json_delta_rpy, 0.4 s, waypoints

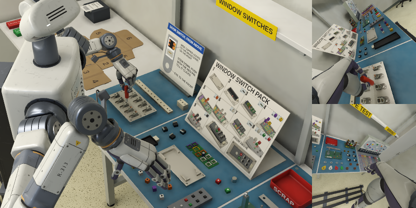R 349 -395 546, 0 0 -100, 100 0 0, 96, tips 15 -12 123, 21 106 124, 4 106 125, -13 107 122, -28 104 102. L 217 512 110, 4 -3 -100, -81 58 -5, 5, tips 16 -32 124, 16 -59 125, 7 -45 63, -11 -43 56, -22 -42 51. Base. Camera 423 -1174 1392, -4 78 -63, 100 5 0

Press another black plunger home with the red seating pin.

{"right": {"position": {"x": 0.6, "y": 0.5, "z": -0.2}}, "left": {"position": {"x": 26.4, "y": -22.7, "z": -3.3}, "rotation": {"roll": 0.0, "pitch": 0.0, "yaw": -0.1}, "grip": 0.00, "thumb": {"thumb_x": 3.4, "thumb_y": -26.1, "thumb_z": -10.0}, "index": {"index_x": 4.8, "index_y": 25.0, "index_z": -11.9}, "middle": {"middle_x": -0.1, "middle_y": 0.5, "middle_z": 0.2}, "ring": {"ring_x": -0.2, "ring_y": -0.3, "ring_z": -0.3}, "little": {"little_x": 0.4, "little_y": 0.0, "little_z": 0.0}}, "base": {"forward": -0.1, "left": 0.1, "turn_left": 0.0}}
